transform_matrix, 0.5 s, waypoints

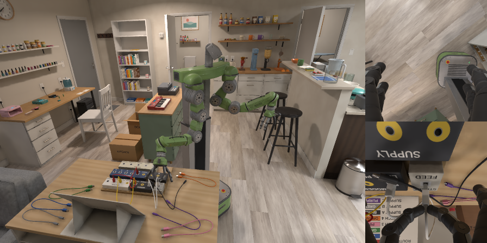R 208 -619 867, 47 -48 -74, 71 71 0, 126, tips 18 -99 132, 18 82 143, -18 8 144, -18 -10 144. L 362 385 990, 0 0 -100, 0 -100 0, 126, tips 18 74 147, 18 -74 147, -18 -74 147, -18 74 147. Base. Camera 1136 -1109 1775, -72 55 -43, 62 79 -4
right matrix: -0.526 0.706 0.475 0.208 0.522 0.708 -0.475 -0.619 -0.672 -0.002 -0.740 0.867; gripper: 0.126; thumb: 0.018 -0.099 0.132; index: 0.018 0.082 0.143; middle: -0.018 0.008 0.144; ring: -0.018 -0.010 0.144
left matrix: 1.000 -0.001 -0.001 0.362 -0.001 -1.000 0.000 0.385 -0.001 0.000 -1.000 0.990; gripper: 0.126; thumb: 0.018 0.074 0.147; index: 0.018 -0.074 0.147; middle: -0.018 -0.074 0.147; ring: -0.018 0.074 0.147
base: 0.000 0.000 0.000

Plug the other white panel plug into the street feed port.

right matrix: -0.529 0.703 0.475 0.208 0.521 0.711 -0.472 -0.617 -0.670 -0.002 -0.743 0.858; index: 0.018 0.082 0.142; middle: -0.018 -0.006 0.138; ring: -0.018 0.006 0.134
left matrix: 1.000 -0.001 -0.002 0.362 -0.001 -1.000 0.000 0.385 -0.002 0.000 -1.000 0.990
